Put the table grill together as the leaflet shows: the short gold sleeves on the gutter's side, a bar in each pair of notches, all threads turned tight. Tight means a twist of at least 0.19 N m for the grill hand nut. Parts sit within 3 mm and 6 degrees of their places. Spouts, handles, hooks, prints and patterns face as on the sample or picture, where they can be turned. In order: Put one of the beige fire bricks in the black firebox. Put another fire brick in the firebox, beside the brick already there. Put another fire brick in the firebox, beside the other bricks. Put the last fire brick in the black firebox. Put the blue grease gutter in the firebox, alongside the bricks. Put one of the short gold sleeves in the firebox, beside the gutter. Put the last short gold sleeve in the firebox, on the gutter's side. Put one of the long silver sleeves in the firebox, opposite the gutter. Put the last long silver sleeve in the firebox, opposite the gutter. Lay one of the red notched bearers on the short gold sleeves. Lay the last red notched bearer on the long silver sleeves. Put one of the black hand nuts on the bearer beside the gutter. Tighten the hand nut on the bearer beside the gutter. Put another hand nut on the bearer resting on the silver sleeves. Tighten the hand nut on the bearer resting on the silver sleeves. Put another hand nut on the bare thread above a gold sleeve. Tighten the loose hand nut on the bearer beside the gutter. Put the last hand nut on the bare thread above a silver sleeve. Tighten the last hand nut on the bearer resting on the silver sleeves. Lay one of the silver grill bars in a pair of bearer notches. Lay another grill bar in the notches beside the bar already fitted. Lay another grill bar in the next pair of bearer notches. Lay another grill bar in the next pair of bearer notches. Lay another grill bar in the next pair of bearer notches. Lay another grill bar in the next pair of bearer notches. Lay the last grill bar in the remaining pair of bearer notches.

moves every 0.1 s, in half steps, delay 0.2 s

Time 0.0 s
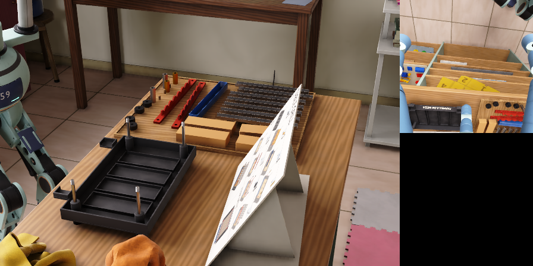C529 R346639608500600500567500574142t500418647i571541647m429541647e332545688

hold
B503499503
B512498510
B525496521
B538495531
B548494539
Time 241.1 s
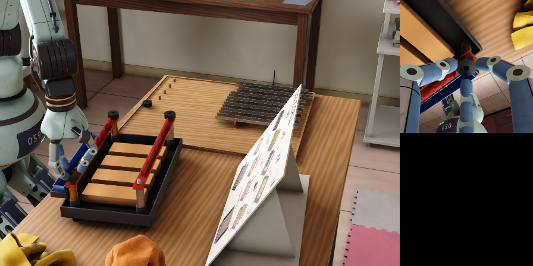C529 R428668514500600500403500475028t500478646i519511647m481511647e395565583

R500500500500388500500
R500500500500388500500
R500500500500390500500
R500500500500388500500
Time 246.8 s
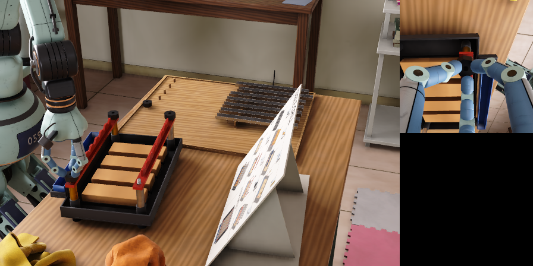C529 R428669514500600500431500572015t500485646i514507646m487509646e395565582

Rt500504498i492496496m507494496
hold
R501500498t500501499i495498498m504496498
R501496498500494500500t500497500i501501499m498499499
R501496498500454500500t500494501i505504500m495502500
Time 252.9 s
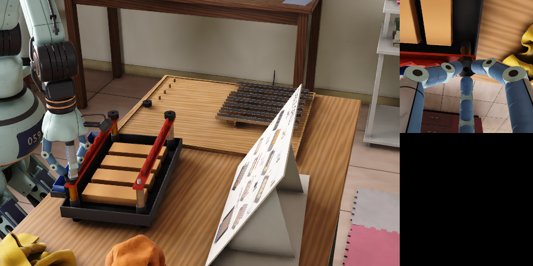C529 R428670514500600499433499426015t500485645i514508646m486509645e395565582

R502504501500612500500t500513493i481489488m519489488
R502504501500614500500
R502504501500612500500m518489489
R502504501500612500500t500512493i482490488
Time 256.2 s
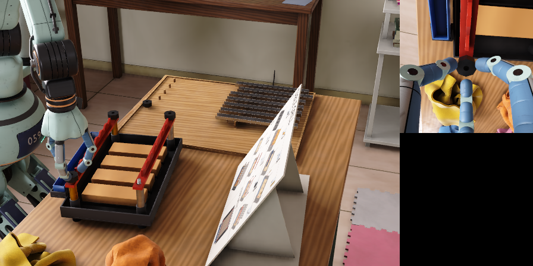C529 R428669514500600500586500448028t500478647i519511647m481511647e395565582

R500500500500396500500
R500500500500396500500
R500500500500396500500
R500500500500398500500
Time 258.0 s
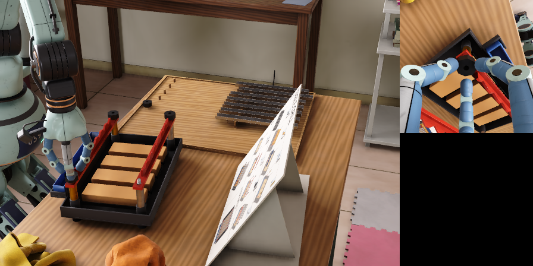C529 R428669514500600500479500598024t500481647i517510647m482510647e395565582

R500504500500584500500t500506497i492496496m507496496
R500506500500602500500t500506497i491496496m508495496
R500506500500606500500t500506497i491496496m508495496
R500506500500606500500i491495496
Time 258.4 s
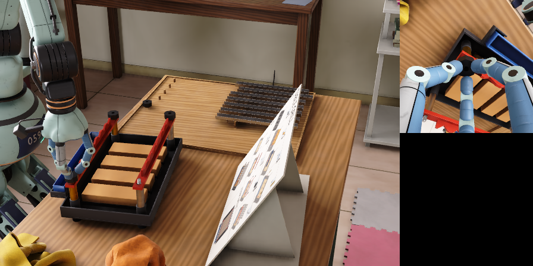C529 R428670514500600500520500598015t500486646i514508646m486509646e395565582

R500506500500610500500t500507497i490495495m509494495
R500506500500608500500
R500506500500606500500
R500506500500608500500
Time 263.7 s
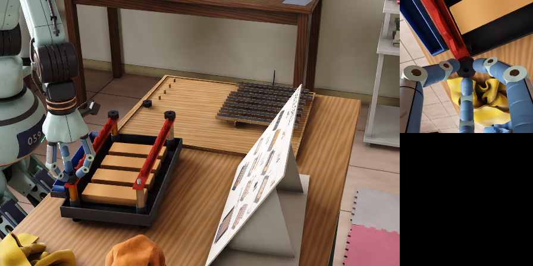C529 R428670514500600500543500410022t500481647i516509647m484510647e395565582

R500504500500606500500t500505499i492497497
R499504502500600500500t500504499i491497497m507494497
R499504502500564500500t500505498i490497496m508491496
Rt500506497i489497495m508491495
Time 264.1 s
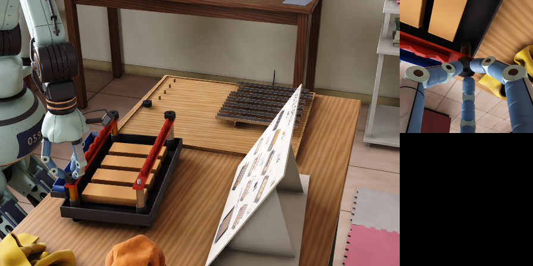C529 R428670514500600500461500408016t500486645i515506645m487512646e395565582

Ri487496494m509490494
R500506500500502500500t500508496i486496493m510490493
Rt500509496i485495493m511489493
R500504500
R500500500t500504497i490498495m507492495
R500496500t500496500i499503499m498497499
Rt500490501i505507501m492501501
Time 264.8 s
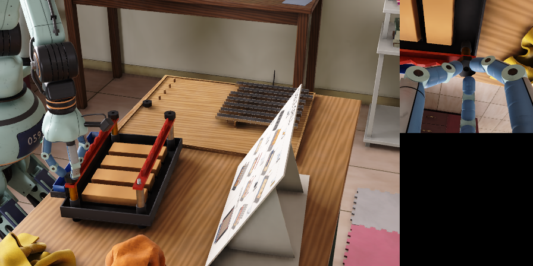C529 R428670514500600500444500417016t500486645i516505646m488511646e395565582

Rt500490502i507508501m491502501
Ri506505501
R500502500
R500512500
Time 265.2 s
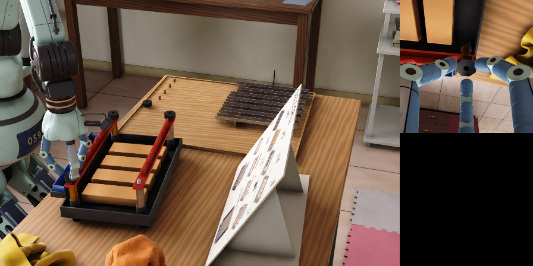C529 R428669514500600500444500417030t500476646i520511646m480512646e395565582

R500522500
R500518500
hold
hold
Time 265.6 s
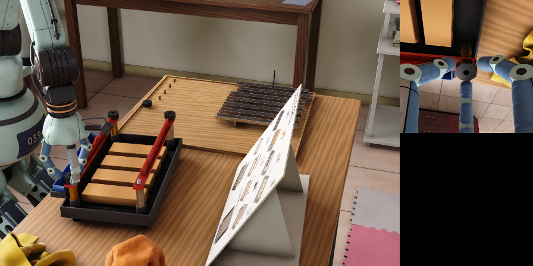C529 R428672514500600500444500417034t500475647i522512646m478512647e396566581

hold
R500500500t500512500i490494500m510494500
hold
Ri490494500m510494500
Rt500512493i486492491m514492491
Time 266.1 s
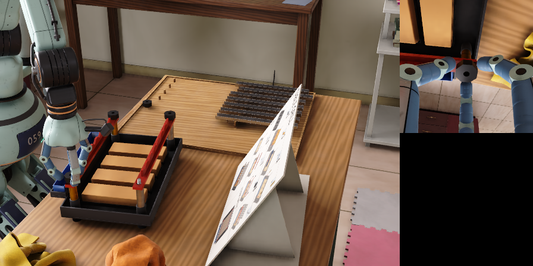C529 R428673514500600500444500417029t500478647i520511647m480511647e396566581

Rt500524484i472484478m528484478
Rt500531478i465479468m535480468
R500500500500510500500t500525485i471483478m529483478
R500500500500530500500t500526485i470483478m530483478
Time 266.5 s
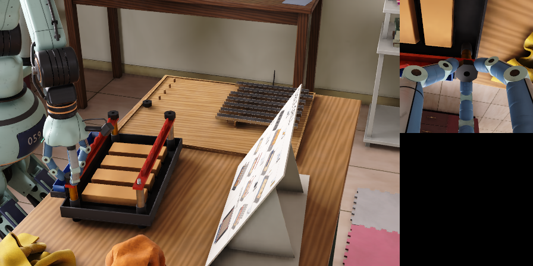C529 R428673514500600500444500417023t500480647i517510647m483509647e396566581

R498500499500544500500t500522488i473486482m526484482
R498500499500546500500m526483481
R500502500500546500500t500523488i470489481m525481481
R500502500500548500500t500526485i466489477m527478477
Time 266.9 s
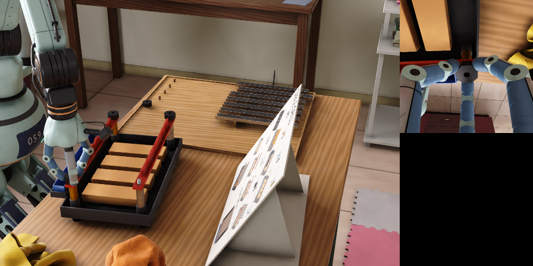C529 R428673514500600500429500429022t500481646i518507646m485511646e396566581

R500502500500548500500t500528482i462488473m529475473
R500502500500548500500t500530481i460488470m531473470
R498500499500548500500m530472471
R498500499500548500500i459490471m529470471
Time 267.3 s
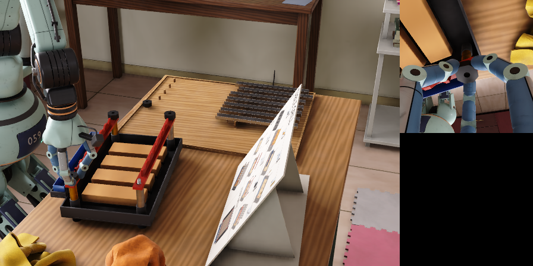C529 R428673514500600500409500458021t500482646i519504645m487514645e396566581

R498500499500548500500i459491471
R497500500500550500500
R497500500500550500500i458493471m528468471
R497500500500548500500t501529482i458494471m527467470
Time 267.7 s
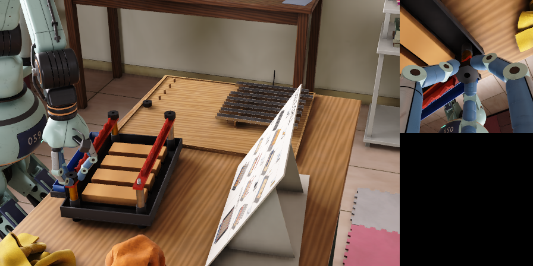C529 R429673514500600500401500487021t500482645i519503645m487514645e396566581

R499500502500538500500
R499500502500520500500t501529482i458496471m526466470
hold
Rt501529481i457497471m526464469
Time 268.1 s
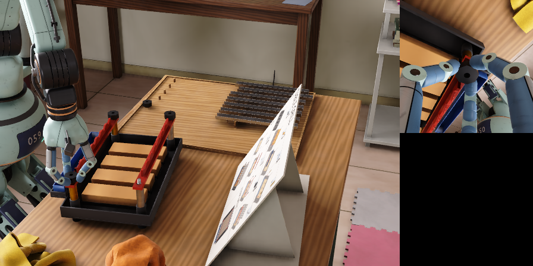C529 R429673514500600500403500524021t500482646i519503645m488515645e396566581

Rt501529481i457498471m525463469
Rt501529481i457499471
Rt501529482m525462469
Rt501516492i473497486m519479485
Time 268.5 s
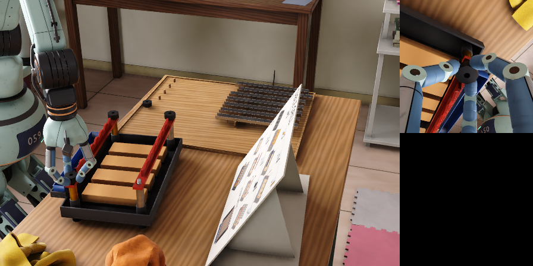C529 R429673514500600500403500526021t500482645i519503645m487515645e396566581

R499498502t500499500i500499500m501500500
Rt500498500i502501500m498501500
Rt500497500i503503500m496502500
Rt500495500i503506500m493501500
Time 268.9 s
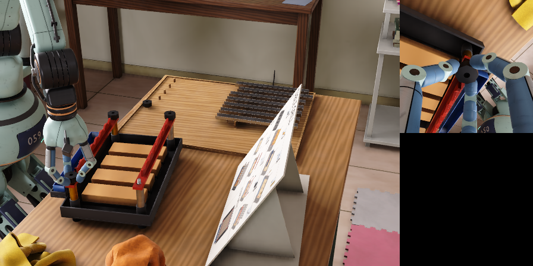C529 R428673514500600500403500526023t500481646i520502645m488515645e396566581

Rt500494500i503507501m492499501
Rt500496500i501508501m494497501
hold
R500490500i499503500m498498500
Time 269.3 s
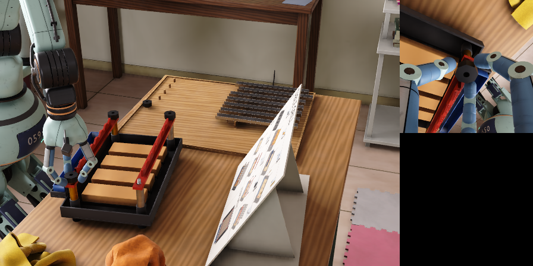C529 R428673514500600500404500527034t500475646i524507646m481516646e396566581

R500474500
R501460511500496500500i500501500
R506450531500486500500
R511458553500476500500
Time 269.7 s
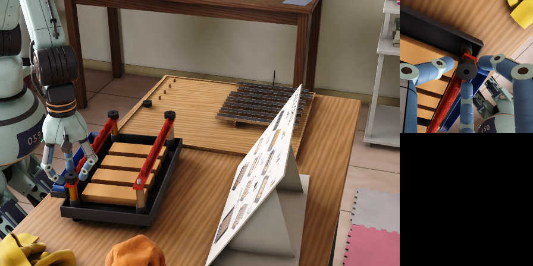C529 R428671514500600500404500527037t500473646i523513646m477513646e395565582

R516480572500468500500
R519496585500464500500
R519502588502462501500
R519502588502462501500
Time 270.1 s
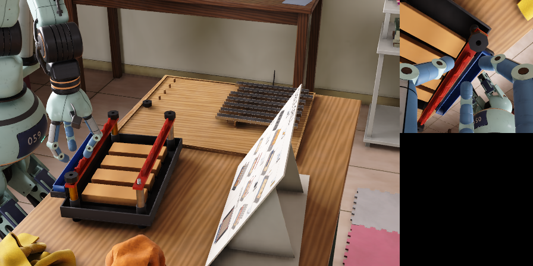C529 R430663524501600500401501511037t500473646i523513646m477513646e393558591

R519502588500462500500
R518502586500462500500
R518502586502462501500
R519504588503462500500
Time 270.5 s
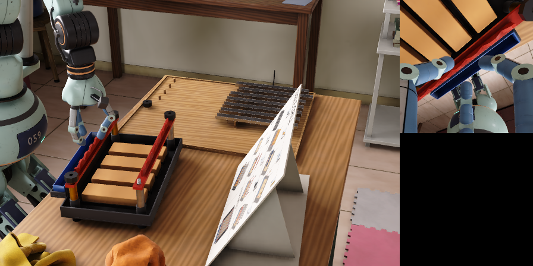C529 R434663541500600499401500486037t500473646i523513646m477513646e392553602

R519504588503462500500
R519502588500462500500
R519502588500462500500
R519502588503462500500
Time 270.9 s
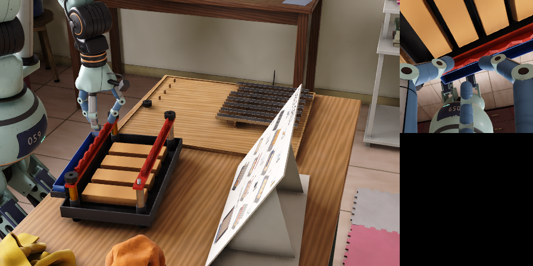C529 R438664562500600500411500455037t500473646i523513646m477513646e389549611

R519502588503462500500
R519504588501462498500
R518506586501462498500
R518508586502462501500
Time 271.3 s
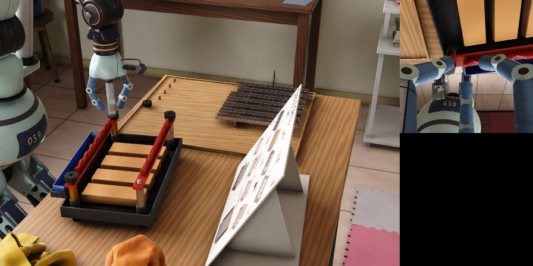C529 R442664579500600499425500434037t500473646i523513646m477513646e386547619

R519514588502462501500
R519520588503462500500
R519522588503462500500
R518522586501462498500
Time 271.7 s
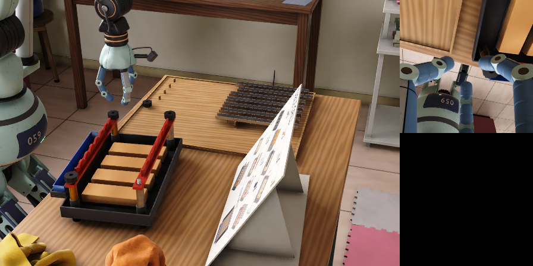C529 R446666601500600499450499413037t500473646i523513646m477513646e386546622

R519522588501462498500
R519522588502462501500
R519524588502462501500
R519524585503462500500
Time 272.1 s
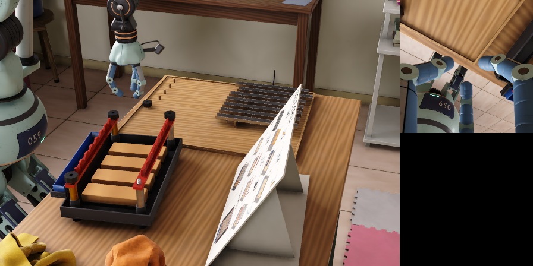C529 R450671620500600499477499403037t500473646i523513646m477513646e389547625

R518524586501462498500
R519524588501462498500
R519526585503464500500
R514532568503470500500
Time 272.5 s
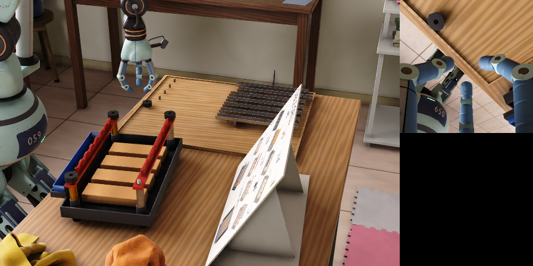C529 R454676639500600499506499400037t500473646i523513646m477513646e397550629

R509536543501482498500
R503528518500492500500
R501514506
hold
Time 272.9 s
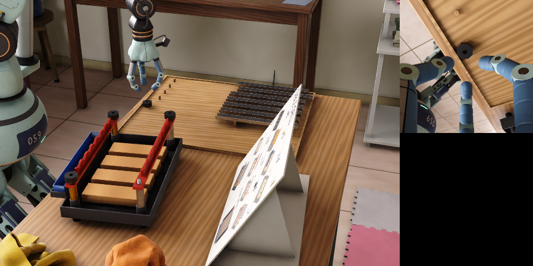C529 R457683653500600499527499404037t500473646i523513646m477513646e405554635

hold
R501516498t500499500
R501534498t500504499i494497498m506496498
R500540500t500502500i498499500m501499500
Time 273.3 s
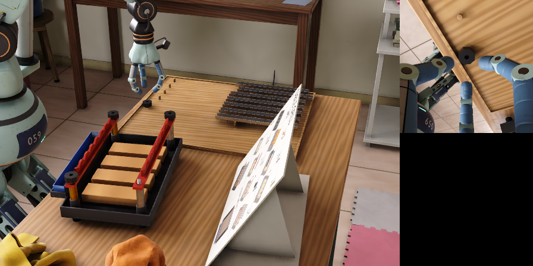C529 R458685654500600499529499404037t500473646i523513646m477513646e406555636

R500538500t500506498i492495497m508495497
R498532499501498498500t500498501i502501501m499501501
R500526500t500504499i494497498m506497498
R500512500500500500500t500498502i504502502m496503502
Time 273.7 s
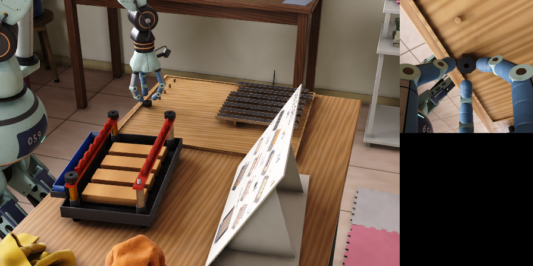C529 R458692654500600499528500404029t500476645i519511645m481511645e412558637

R500504500
Rt500497501i504503502m495503502
Rt500499500i502501501m498501501
Rt500506500i496498500m504497500
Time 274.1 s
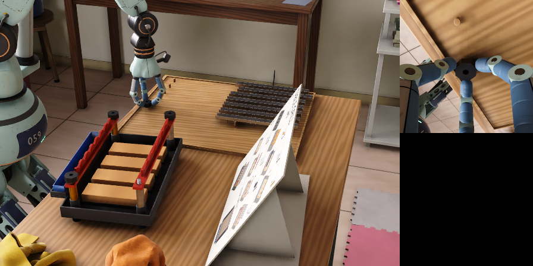C529 R458696654500600500529500404029t500476646i519511646m481511646e414560637

Rt500505500
Rt500505500i495497500m505497500
Rt500501500i498499500m501500500
Rt500505498i495497497m506497497
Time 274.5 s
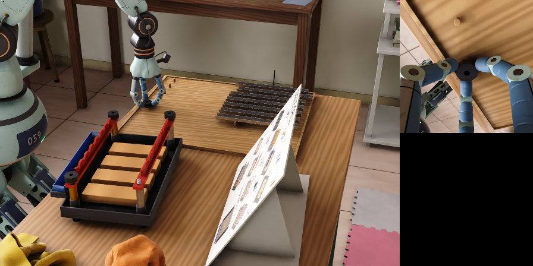C529 R458696654500600500529500404027t500479647i519511647m481511647e414560637

Rt500509496i490494495m511494494
R500498500t500512494i486492492m515492492
R500484500t500511495i487493493m514492493
R500468497
R501450480500492500500
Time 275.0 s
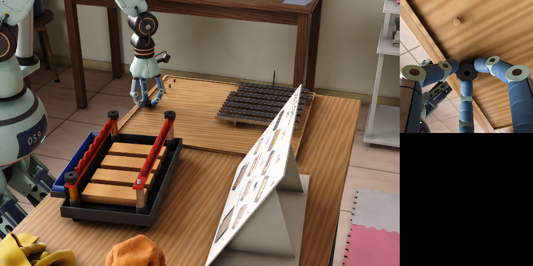C529 R458696654500600500529500404024t500481646i518510646m483510646e414560637

R502442456500484500500i487494494
R505452427500476500500
R506468404500468500500
R506476394500464500500
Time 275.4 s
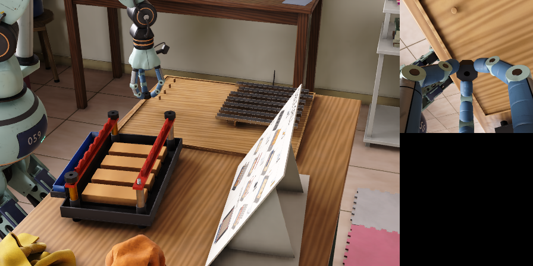C529 R458686649500600500535500406023t500481646i518510646m482510646e407555634

R506476391500462500500
R504476393499462502500
R506476391497462500500
R507478393497462500500
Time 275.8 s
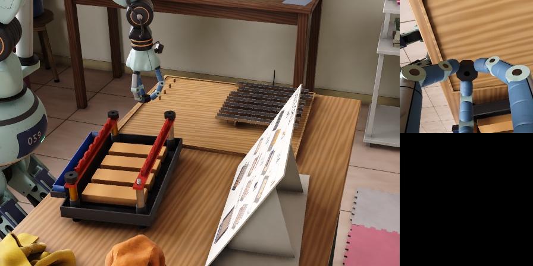C529 R459680628500600501557501418023t500481646i518510646m482510646e402552626

R507476393497462500500
R506476394498464499500
R506476394500464500500
R506478394499462502500
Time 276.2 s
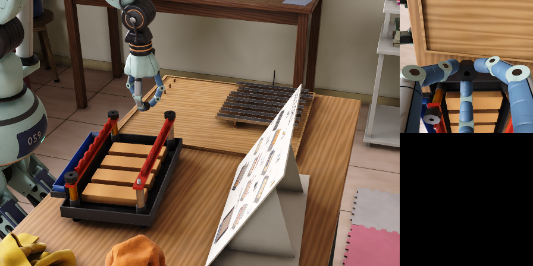C529 R461675604500600500578500437023t500481646i518510646m482510646e400552620

R506478391497462500500
R506478394497462500500
R506476394497464500500
R506476391497462500500
